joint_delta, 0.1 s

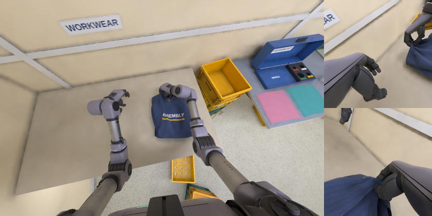R joints 24 -1 68 -150 59 142, 605 -55 106, 4 18 -98, 84 52 12, 0, tips 16 48 120, 22 60 126, 5 61 125, -11 54 122, -30 55 109. L joints 13 -3 109 14 -81 -14, 546 197 188, 10 -12 -99, -94 30 -14, 47, tips 15 -16 124, 23 -78 125, 5 -78 125, -14 -78 122, -35 -78 110. Torso joints 627. Base. Camera 216 -6 834, 36 -4 -93, -11 -99 0

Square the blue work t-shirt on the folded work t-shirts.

R512494458502475487500t505530481i498474488m500487494r500500500l500501500 L500500500501500500501t500500500i500500500m500500500r500500500l500500500 B500500500
